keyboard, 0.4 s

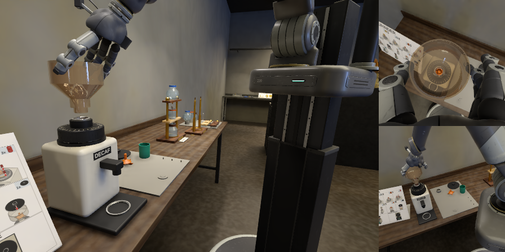R -305 -34 557, -63 78 -1, -3 -2 100, 126, tips 0 -80 176, 30 98 175, 0 70 179, -30 95 176. Base. Camera 388, 1 21 98, 100 -3 0

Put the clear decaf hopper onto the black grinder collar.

> f16 j1 x15
